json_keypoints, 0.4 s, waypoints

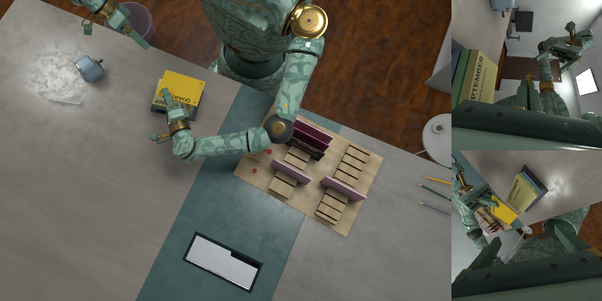R 415 -189 985, -12 62 -77, -28 -77 -57, 110. L 492 -43 906, -53 -85 -2, -15 7 99, 3. Base. Camera 765 429 1991, -20 -17 -96, -59 81 -2
{"right": {"points": [430.3, -263.9, 1077.8, 433.8, -139.2, 1022.3, 397.0, -239.1, 947.8]}, "left": {"points": [555.9, 58.9, 908.3, 490.3, -41.9, 916.7, 493.8, -43.5, 894.5]}, "base": [0.0, 0.0, 0.000]}

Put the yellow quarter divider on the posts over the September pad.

{"right": {"points": [429.7, -263.6, 1078.2, 433.3, -138.9, 1022.9, 396.5, -238.7, 948.2]}, "left": {"points": [561.0, 25.0, 877.7, 498.5, -76.9, 892.5, 500.1, -78.8, 872.7]}}
